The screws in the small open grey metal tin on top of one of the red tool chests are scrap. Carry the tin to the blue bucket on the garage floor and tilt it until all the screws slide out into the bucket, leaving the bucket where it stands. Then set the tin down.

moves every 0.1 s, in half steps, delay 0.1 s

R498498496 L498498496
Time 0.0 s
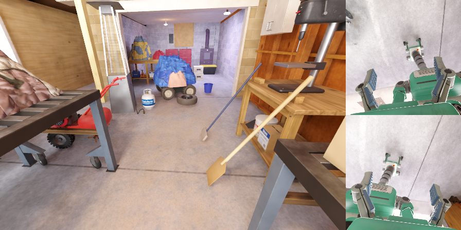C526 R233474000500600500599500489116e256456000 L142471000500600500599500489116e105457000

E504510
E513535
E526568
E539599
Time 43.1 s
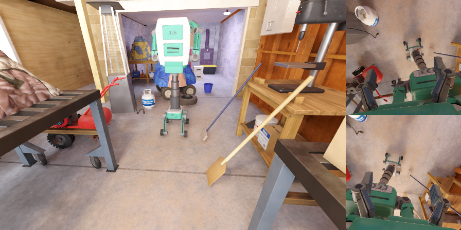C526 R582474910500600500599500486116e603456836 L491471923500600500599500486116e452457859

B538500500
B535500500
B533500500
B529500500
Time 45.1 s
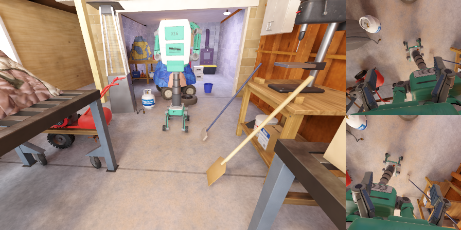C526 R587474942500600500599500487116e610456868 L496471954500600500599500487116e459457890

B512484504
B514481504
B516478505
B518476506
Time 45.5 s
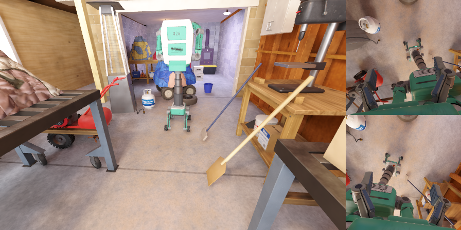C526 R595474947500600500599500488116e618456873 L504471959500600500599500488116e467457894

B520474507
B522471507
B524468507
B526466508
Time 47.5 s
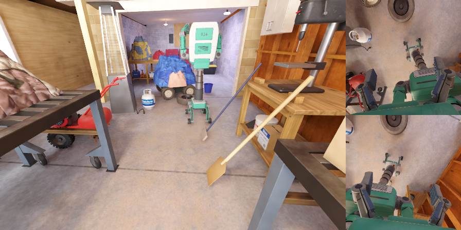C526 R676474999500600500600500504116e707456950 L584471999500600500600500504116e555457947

B545440514
B546439514
B547439514
B547440515
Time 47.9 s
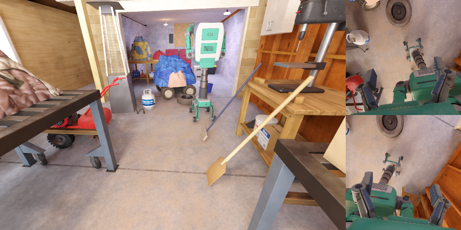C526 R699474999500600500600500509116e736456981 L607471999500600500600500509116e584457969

B546440515
B546440515
B546439514
B546440514
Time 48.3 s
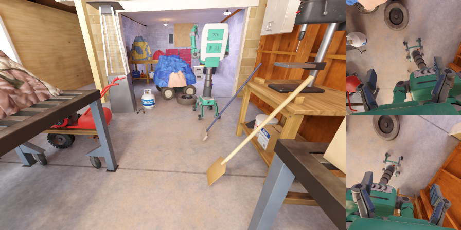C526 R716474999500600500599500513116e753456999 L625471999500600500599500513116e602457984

B546440514
B545441514
B544442514
B543443514
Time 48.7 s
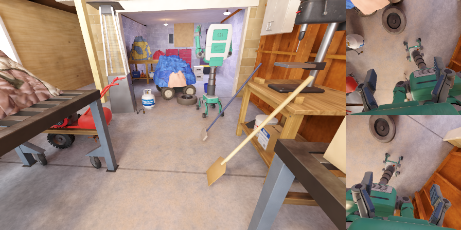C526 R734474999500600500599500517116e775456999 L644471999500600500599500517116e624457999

B543444514
B543445513
B541446513
B540447513
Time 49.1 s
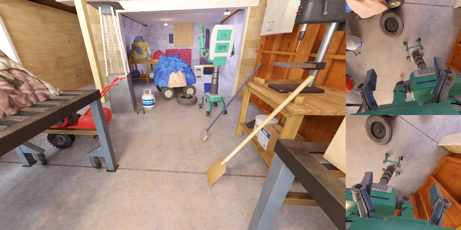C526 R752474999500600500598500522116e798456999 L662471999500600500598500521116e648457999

B539449512
B538450511
B536452511
B535454511
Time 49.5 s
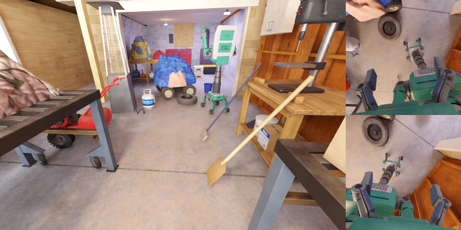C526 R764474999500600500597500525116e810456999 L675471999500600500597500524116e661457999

B533457511
B532458510
B531460510
B529462509
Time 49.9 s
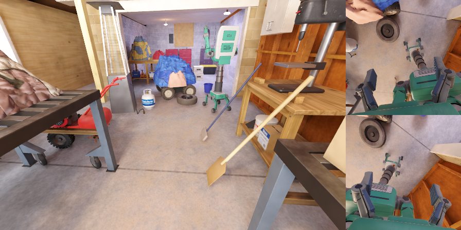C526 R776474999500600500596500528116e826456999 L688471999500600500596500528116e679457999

B526465508
B525467508
B523469508
B521471507
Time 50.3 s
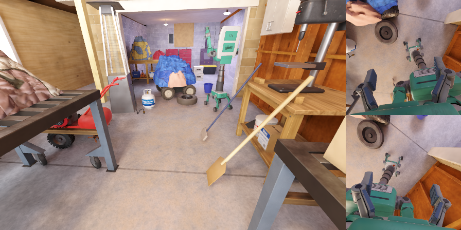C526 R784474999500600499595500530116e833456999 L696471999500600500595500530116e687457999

B519474506
B518477505
B516480505
B513483504
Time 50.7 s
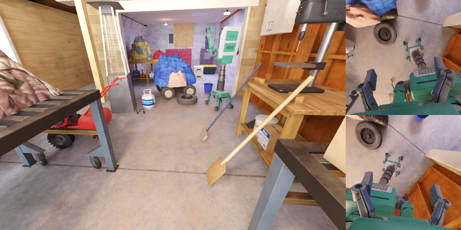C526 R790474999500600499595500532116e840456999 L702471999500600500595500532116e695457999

B511486503
B509488503
B507491502
B504493502
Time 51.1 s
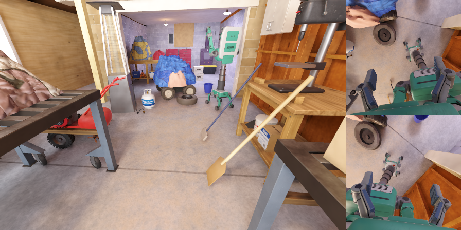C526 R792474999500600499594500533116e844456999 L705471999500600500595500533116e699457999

B502496501
hold
hold
hold
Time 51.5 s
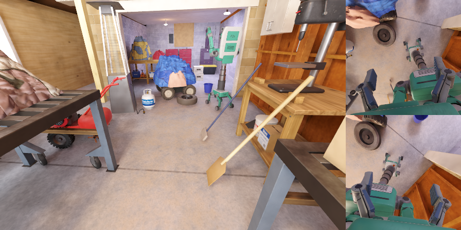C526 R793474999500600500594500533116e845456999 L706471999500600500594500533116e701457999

hold
hold
hold
hold
B502498502
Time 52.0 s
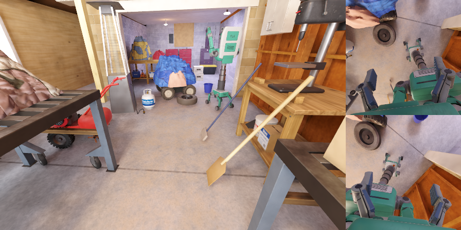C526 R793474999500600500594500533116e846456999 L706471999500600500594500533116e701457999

B506493506
B512487512
B517481517
B522476521
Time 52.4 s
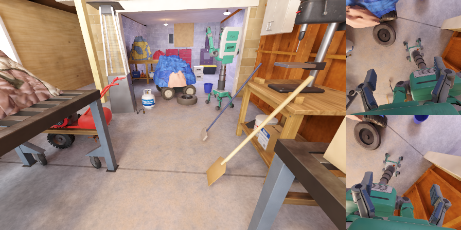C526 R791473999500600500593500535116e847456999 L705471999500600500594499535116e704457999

B527471526
B531467530
B535464534
B539460537
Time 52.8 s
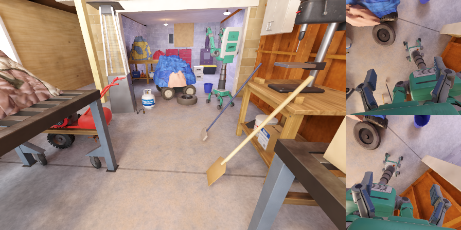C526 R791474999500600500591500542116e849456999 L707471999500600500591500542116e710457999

B542457540
B544454543
B547452545
B549450547
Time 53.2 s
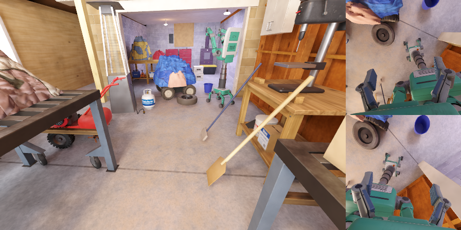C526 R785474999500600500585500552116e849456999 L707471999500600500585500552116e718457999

B550449548
B550449548
B550449548
B549450547
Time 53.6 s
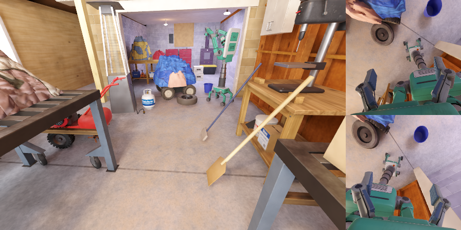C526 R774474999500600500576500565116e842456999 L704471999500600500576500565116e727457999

B548450546
B546452545
B544454543
B541457540
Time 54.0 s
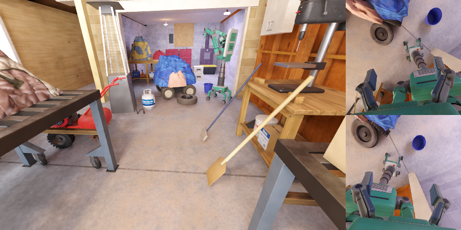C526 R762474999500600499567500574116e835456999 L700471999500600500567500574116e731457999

B538461536
B535464533
B530468529
B525473525
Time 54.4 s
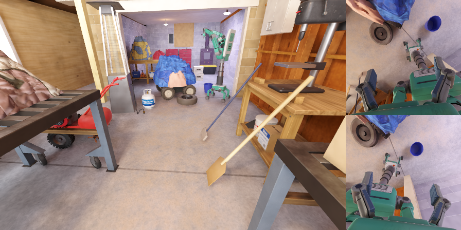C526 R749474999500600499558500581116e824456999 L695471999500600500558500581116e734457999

B521478521
B516483516
B510488510
B505494505
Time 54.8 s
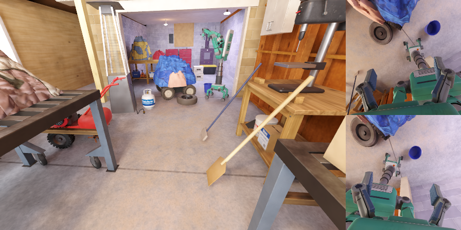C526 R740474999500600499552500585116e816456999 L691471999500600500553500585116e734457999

hold
hold
hold
hold
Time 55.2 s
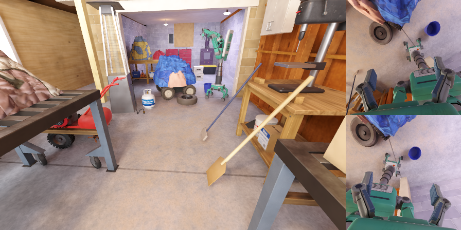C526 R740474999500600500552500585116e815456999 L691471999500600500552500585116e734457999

hold
hold
hold
hold
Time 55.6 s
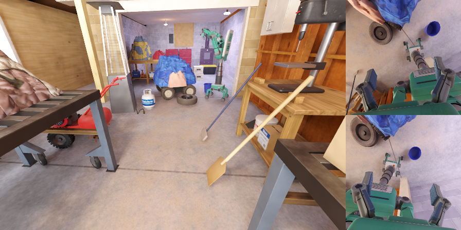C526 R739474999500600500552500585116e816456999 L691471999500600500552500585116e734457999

hold
hold
R502498499500516500500
R503498498500534500500
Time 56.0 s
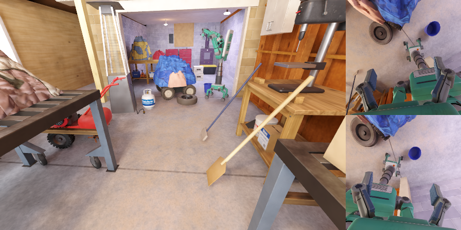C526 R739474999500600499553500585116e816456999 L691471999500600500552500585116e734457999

R503496498500552500500
R502496496500568500500
R501498497500582500500
R502498499502592499500
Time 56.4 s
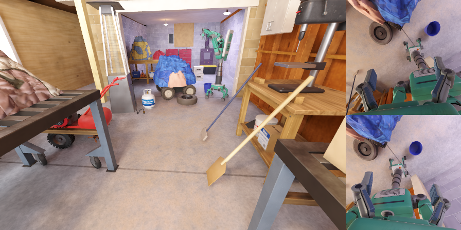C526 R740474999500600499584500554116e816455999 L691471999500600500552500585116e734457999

R503498498502596499500
R503496498501596502500
R503496498501588502500e489500479
R503496498500576500500
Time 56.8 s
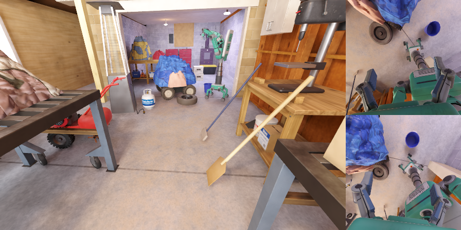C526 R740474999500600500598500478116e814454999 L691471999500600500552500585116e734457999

R502498499500558500500
R502498499500542500500
R503498498500522500500
hold
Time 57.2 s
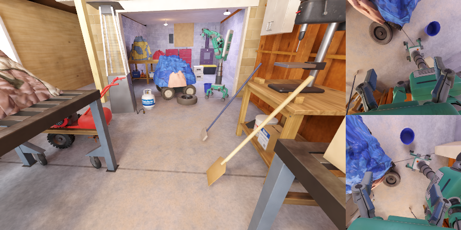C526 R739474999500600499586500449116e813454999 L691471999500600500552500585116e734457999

hold
hold
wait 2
R504496500
R506496499
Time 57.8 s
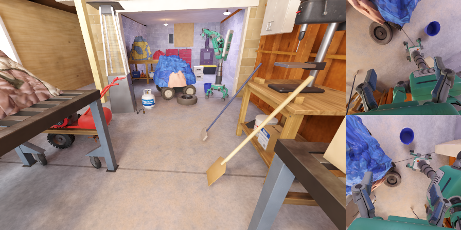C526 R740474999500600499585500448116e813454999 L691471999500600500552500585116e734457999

hold
hold
hold
B500498500
B500492500
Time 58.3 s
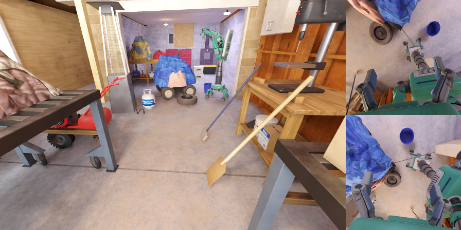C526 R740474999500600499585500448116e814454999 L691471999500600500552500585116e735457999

B500482500
B500473500
B501464500
B501456500
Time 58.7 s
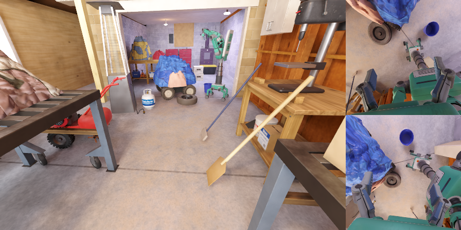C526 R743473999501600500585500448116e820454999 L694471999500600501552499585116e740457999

B501449500
B501444500
B501440500
B501436500
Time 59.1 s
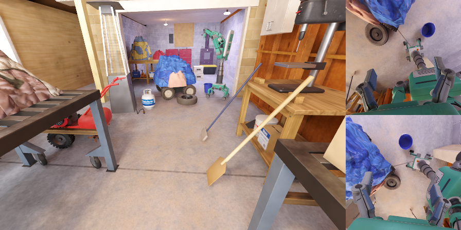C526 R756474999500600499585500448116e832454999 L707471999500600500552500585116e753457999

B501433500
B501431500
B501431500
B501432500
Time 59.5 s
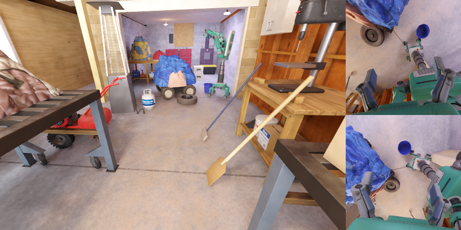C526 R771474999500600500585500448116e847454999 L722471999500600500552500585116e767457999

B501434500
B501437500
B501441500
B501447500
